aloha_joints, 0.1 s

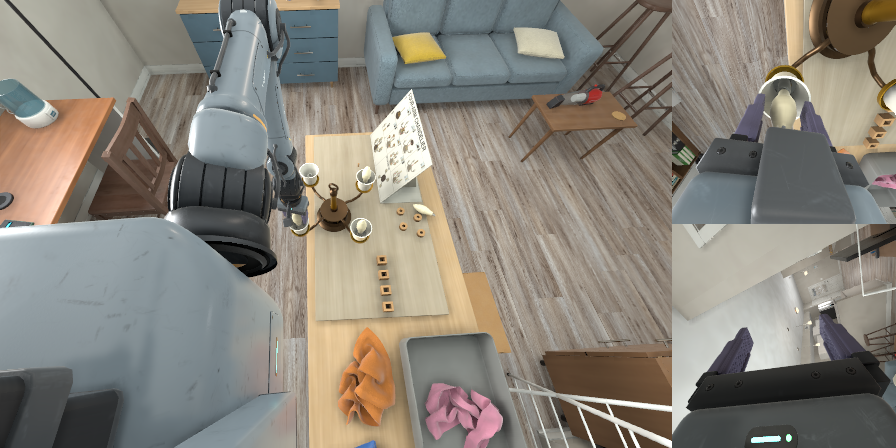R joints -20 138 -18 126 57 -50 26, 579 -395 1560, 98 -5 18, 18 24 -95, 94. L joints -22 100 -67 117 0 -18 166, 62 502 994, 1 0 -100, 95 -30 1, 52. Torso joints 689. Base. Head 85 63. Camera 165 62 1802, 4 44 -89, 100 -9 0
[-0.388, 1.747, -1.165, 2.050, -0.006, -0.317, 2.903, 0.56, -0.349, 2.417, -0.309, 2.203, 0.998, -0.872, 0.457, 1.00, 0.689, 0.000, 0.000, 0.000, 1.483, 1.108]

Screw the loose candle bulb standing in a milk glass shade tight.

[-0.388, 1.747, -1.164, 2.050, -0.008, -0.317, 2.903, 0.52, -0.349, 2.417, -0.309, 2.203, 0.998, -0.872, 0.458, 1.00, 0.689, 0.000, 0.000, 0.000, 1.481, 1.108]
